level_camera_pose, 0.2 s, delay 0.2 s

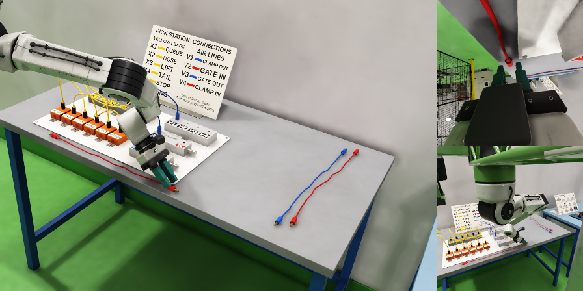R -80 931 1265, 60 71 -36, 51 0 86, 26. Base. Camera 1813, 4 53 85, 100 -8 0
R480733566560571464551500586026 B500500500

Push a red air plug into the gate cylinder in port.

R480735565560571464551500586026
